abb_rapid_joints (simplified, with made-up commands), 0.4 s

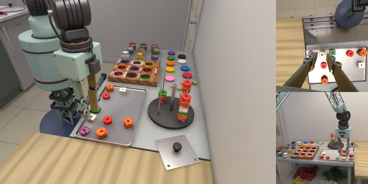R joints 48 39 112 0 28 -35, 508 -528 925, 0 0 -100, 22 97 0, 42. Torso joints 153. Camera 768 -981 1365, -14 79 -59, 98 18 1
MoveAbsJ [47.8,39.4,112.1,0.0,28.3,-35.0], v10, fine, tool0;
g_MoveTo 41.9;
Set_torso [153.0];

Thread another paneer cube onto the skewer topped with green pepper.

MoveAbsJ [47.8,41.0,112.4,0.0,26.4,-35.0], v60, fine, tool0;
g_MoveTo 34.9;
